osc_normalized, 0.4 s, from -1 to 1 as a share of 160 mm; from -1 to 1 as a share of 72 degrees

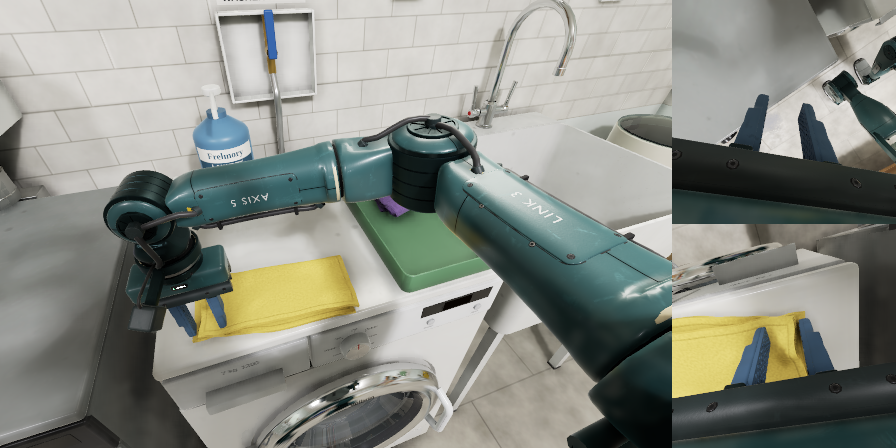R 429 56 874, -1 -4 -100, 3 100 -4, 32. L 396 324 994, 11 -13 -99, -75 -66 0, 32. Base. Head -20 39. Camera 110 -29 1278, 73 -27 -63, -34 -94 0

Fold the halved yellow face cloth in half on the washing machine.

[0.129, 0.009, 0.102, -0.052, 0.003, -0.001, 0.18, 0.000, 0.000, 0.000, 0.000, 0.000, 0.000, 0.41, 0.000, 0.000, 0.000, 0.000, 0.000]
